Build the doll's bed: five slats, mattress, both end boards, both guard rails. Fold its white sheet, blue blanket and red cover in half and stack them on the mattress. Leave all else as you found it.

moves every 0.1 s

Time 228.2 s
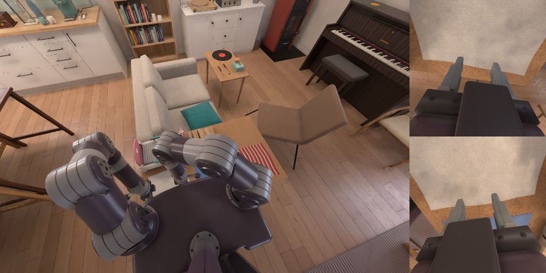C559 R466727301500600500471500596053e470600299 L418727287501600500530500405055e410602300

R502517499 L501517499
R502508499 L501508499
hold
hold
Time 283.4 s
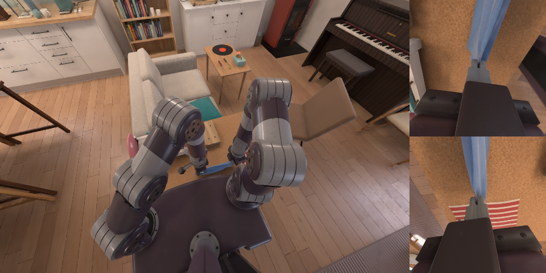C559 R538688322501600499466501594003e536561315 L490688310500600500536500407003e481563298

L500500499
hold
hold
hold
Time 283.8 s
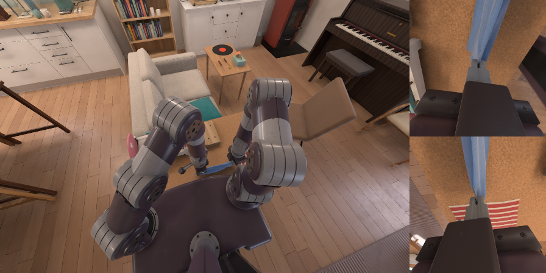C559 R538688322501600499466501594003e536561315 L490688310499600500536500407003e482563298

hold
hold
hold
hold
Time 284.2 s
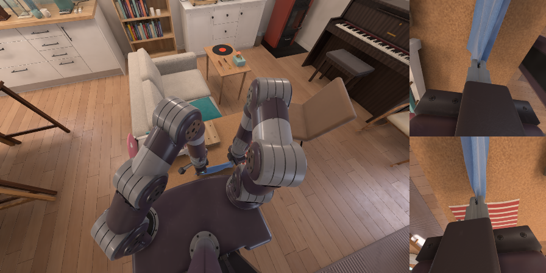C559 R538688322501600499466501594003e536561315 L490688310500600500536500407003e482563298

hold
hold
hold
hold
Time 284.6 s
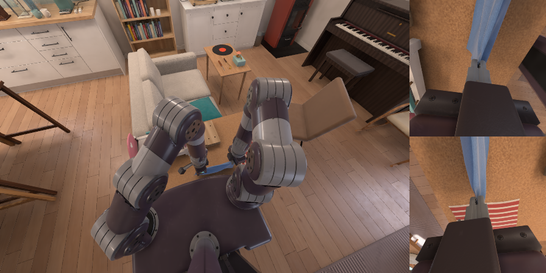C559 R538688322501600499466501594003e536561315 L490688310500600500536500407003e482563298

hold
hold
hold
hold
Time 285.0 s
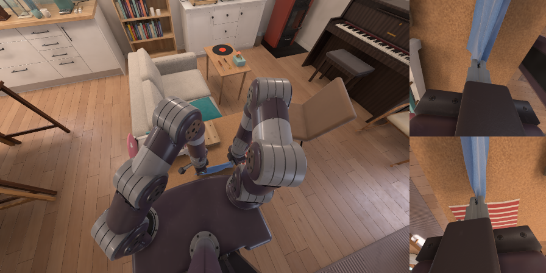C559 R538688322501600499466501594003e536561315 L490688310500600500536500407003e482563298

hold
Le503499504
hold
hold
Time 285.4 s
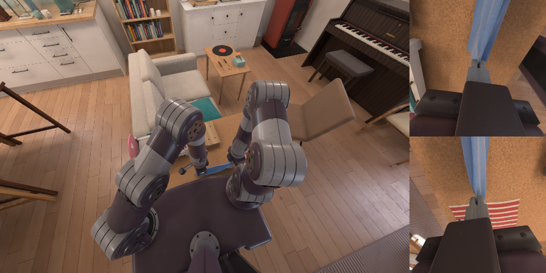C559 R538690322501600499466501594003e536563316 L490691310499600499536500407003e482564299

hold
Re500500497 L499499499
Re500500499
Re500500500
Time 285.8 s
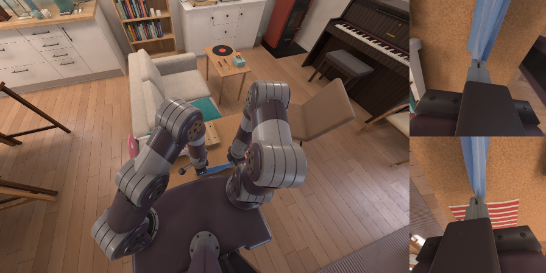C559 R538690322501600499466501594003e536563315 L490690310500600500536500407003e482564299

Re500501496
Re500500500
Re499501495
Re499501495
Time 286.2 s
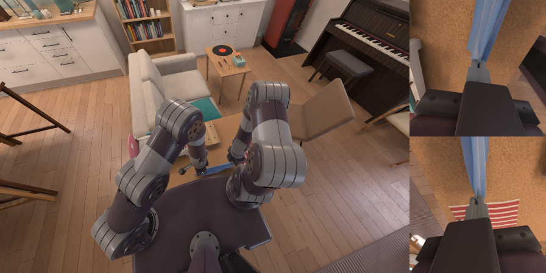C559 R538690322501600499466501594003e536564315 L490690310500600500536500407003e482565299

Re500501494
Re500501494
Re499501493
Re499501492
R499499498e499501490
Re499501488 L499499499
R496495498499500500500e497498487 L497495499
R493489499e494492487 L493489499500501500500
R488482500499501499500e490485491 L489482498e488484494
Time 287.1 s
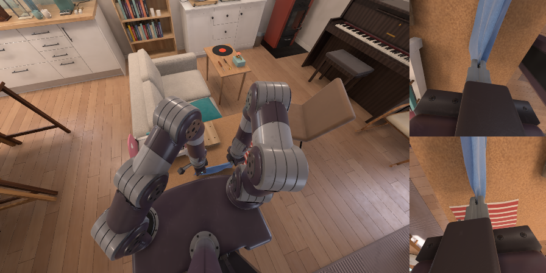C559 R536689322501600500466500594003e535562313 L489689310499600500535500406003e481563299

R484477501e487480493 L486477498500501500500
R480470500498502500500e485473492 L484474498500502500500e481478487
R478468501e485472492 L484473498500502500500
R474465500498502501500e484468488 L483475496e479480484
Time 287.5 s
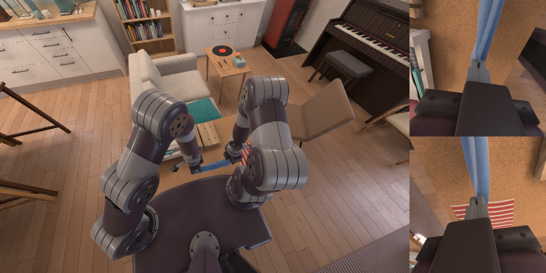C559 R533683323503600500467501594003e531557312 L483679309500600500533500406003e474554295

R469461500e482466482 L482475497499501501500e479480484
R467467498499502502500e484473479 L479480497499502501500
R473476499500502501500 L479480498500502500500e480484487
R477485500499502501500e491490491 L478484499e480488487
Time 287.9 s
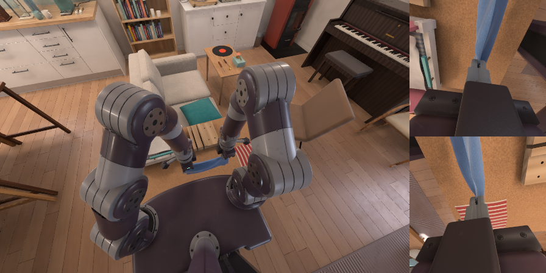C559 R523670323502600500469501595003e525546304 L476670309500600500531500405003e465546289

R476486501 L477486499500500501500e481490488
R474489501 L475488500500500502500
R472492501501500501500 L473491500
R471494501 L471494500
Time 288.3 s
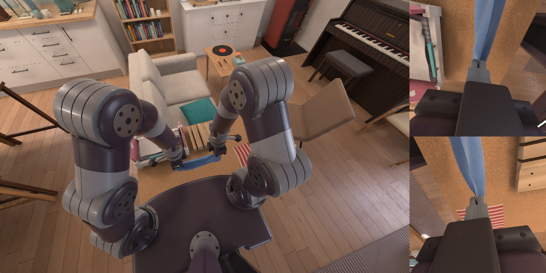C559 R510664324501600500470501595003e520542300 L465663309499600500531500405003e457541285

R470495501 L470496500501500501500
R469496501 L469497500501500502500
R469497501501500501500 L469497500
R469497500 L469497501
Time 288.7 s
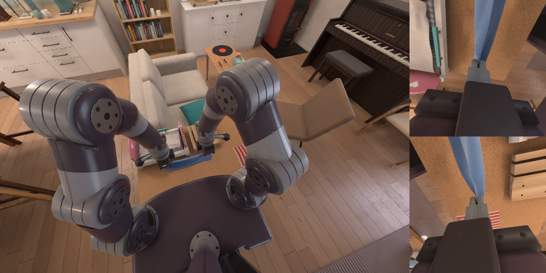C559 R498663324501600501470500595003e515543299 L452662309498600501531501405003e449540284

R469497500 L469497501501500502500
R469497501501501500500 L469497500
R469497501 L470497500
R470498501501500501500 L470496501501500502500
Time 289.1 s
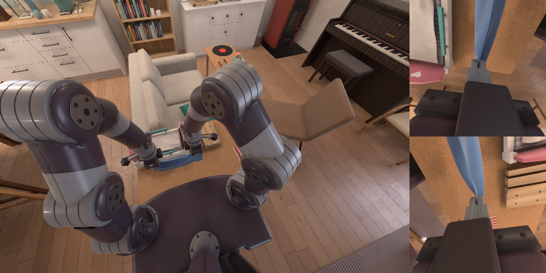C559 R484662325502600502471499596003e508544299 L439661309497600501530502405003e442539283

R470498501 L469496501
R470497502501500501500 L470497502
R470497503 L471497503500500502500
R472498505501500501500 L473497506
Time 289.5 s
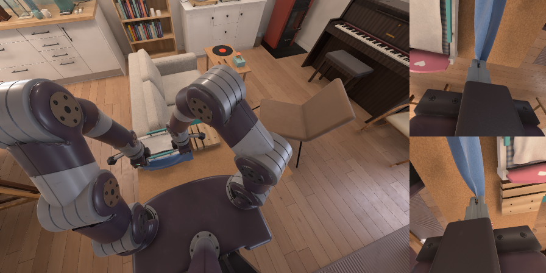C559 R471661326501600502470498595003e502546299 L426660310495600502530503405003e435539282

R475498508 L475497509501500502500
R478498511502500501500 L478498512502500502500
R480498514503500502500 L480498515503500503500
R483499518504500502500 L483499519503500504500
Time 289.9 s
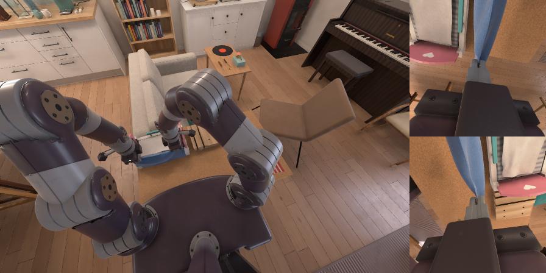C559 R461660330500600505470495595003e497549301 L416659315493600504530506405003e430540283

R485499521505500502500 L485498522504501504500
R487499525505500502500 L487498525504501504500
R489499527505500502500 L489499527505500503500
R491499529506500502500 L490499529505500503500
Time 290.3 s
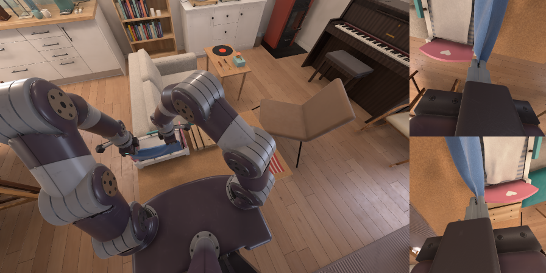C559 R455660341498599511470489595003e494552305 L410659326489599510529513405003e429542287

R492500530506500502500 L491499530505501504500
R491500530505500501500 L491499530504501504500
R491499530505500501500 L491499530504500503500
R491500532506500502500 L490500532505500503500
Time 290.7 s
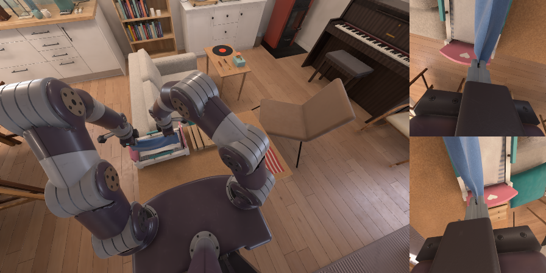C559 R451661354496598517471482594003e492556310 L405659339484598515528519406003e428546292

R490501535506500502500 L490501534505501503500
R490502534506500502500 L490502533505501503500
R491504531506500502500 L491503530505500503500
R493506528505500502500 L492505526505500503500
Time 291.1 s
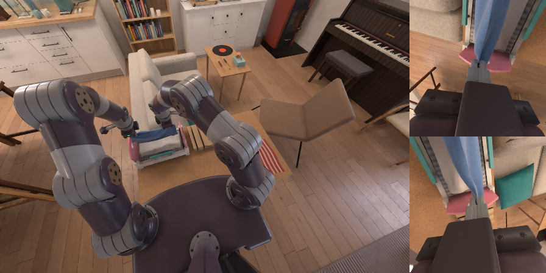C559 R447662368494597525471475592003e489563316 L401660353481596522526526407003e426551298

R494507524504500502500 L493507522504501503500
R495511521504500502500 L494510521503501503500
R496514520504500501500 L494513520503500503500
R497513517504500501500 L495513516503500502500
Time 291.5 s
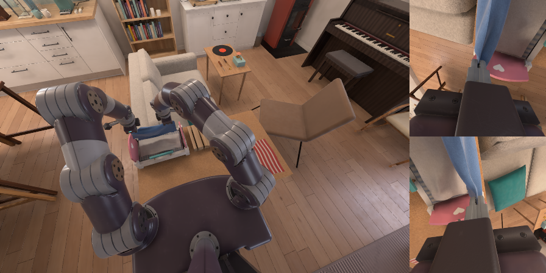C559 R444666377492595529471470591003e487570321 L398664361478594525524531408003e425558304

R497510514 L496511513
R498505507502500501500 L498506507502500501500
hold
R501499499
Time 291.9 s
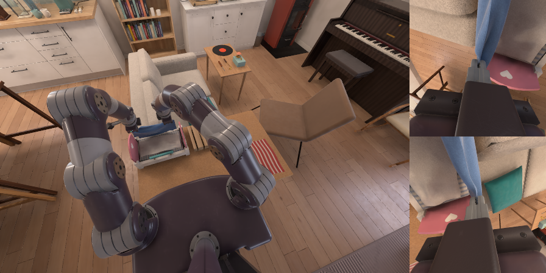C559 R443670381491594532472467590003e486573323 L397669366476593528524534409003e424562306

hold
hold
hold
R502499500
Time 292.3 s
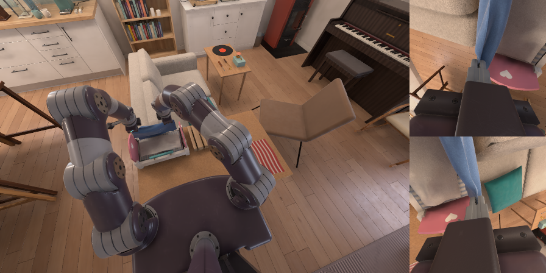C559 R443670382491594532472467590003e486573323 L397668366476593528524534409003e424562307

L502498499
R502499500
hold
hold
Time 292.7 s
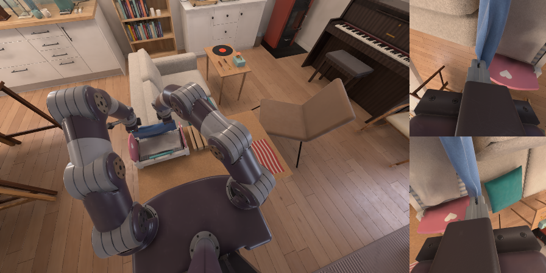C559 R443670382491594532472467590003e486573323 L397668366476593528524534409003e424561307

hold
hold
hold
hold
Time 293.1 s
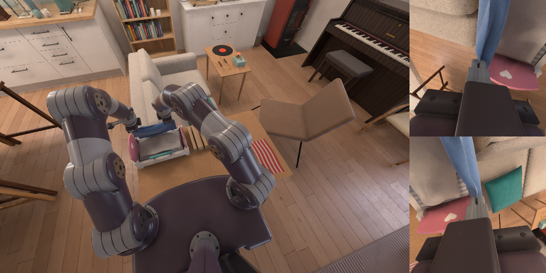C559 R443670382491594532472467590003e486573323 L397668366476593528524534409003e424561307

R501501498 L500501500e498501506
R502503497501500501500 L500504500
R502505496502499501500 L500507500
R504506494503499501500 L500509498500501500500
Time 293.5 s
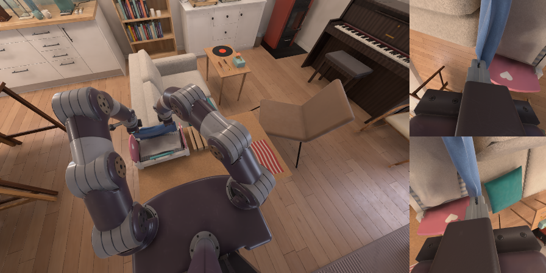C559 R444674381490594533472466590003e486575323 L397672366476593528524534409003e424564308

R504504491503500501500 L500507495501501501500
R504504489503500501500 L502505492
R505504489503500501500 L503504490501500501500
R505504490503500501500 L504504490501500501500
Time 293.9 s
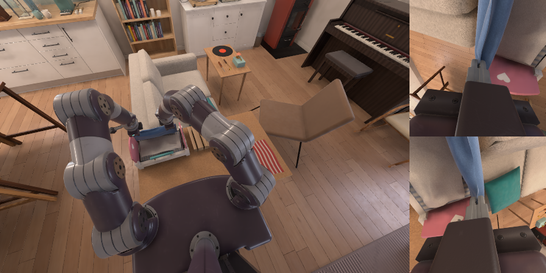C559 R445676378489592537472461588003e486574321 L397675364476592529523535409003e424565308

R504505489503500501500 L504504489501500501500
R504506489503500501500 L504504489501500502500
R504505490503500501500 L504505489
R504505490503500501500 L505506489501500501500
